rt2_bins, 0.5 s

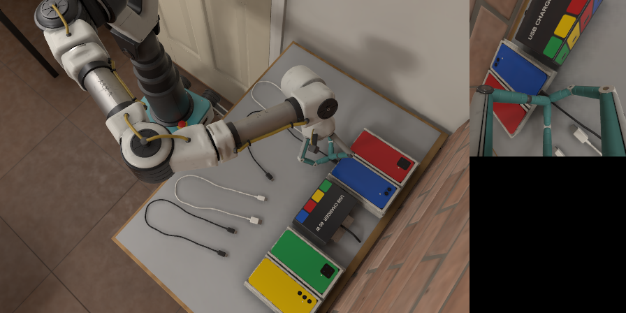R 723 -75 10, 47 -7 -88, -87 12 -47, 0, tips 0 -1 163, 8 4 166, -8 4 166. Camera 718 -478 955, -24 28 -93, 85 52 -6

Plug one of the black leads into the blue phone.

0 133 127 128 128 128 128 255 128 128 128 128 128 128 128 128 128
